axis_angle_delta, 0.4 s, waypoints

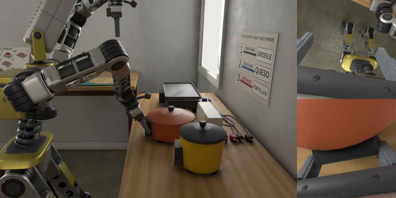R 460 55 53, 50 1 -87, 1 -100 0, 79. L 345 210 466, 0 0 -100, 0 -100 0, 110. Base. Camera 340 -985 504, 12 95 -29, 99 -13 -1

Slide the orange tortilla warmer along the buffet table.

right position: -0.6 -0.2 0.1; rotation: -0.26 -0.01 -0.97 0.1; gripper: 6.6
left position: 0.0 0.0 0.0
base: 0.0 0.0 0.0
